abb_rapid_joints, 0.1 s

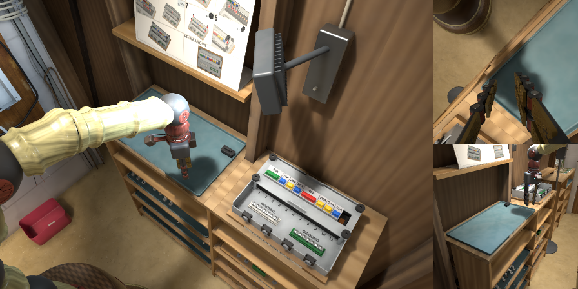R joints 7 -1 27 92 0 60 41, 553 -61 89, 2 0 -100, 74 68 1, 33. Torso joints 14. Base. Camera 161 -456 919, 51 35 -79, 55 -84 -1
MoveAbsJ [6.8,-0.6,27.2,92.1,-0.1,60.1,40.7], vmax, fine, tool0;
g_MoveTo 32.6;
Set_torso [14.2];
Set_base [0.0,0.0,0.0];

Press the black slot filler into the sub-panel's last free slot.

MoveAbsJ [6.8,-0.4,27.2,92.0,0.0,60.1,40.7], vmax, fine, tool0;
Set_base [3.1,-2.5,0.0];
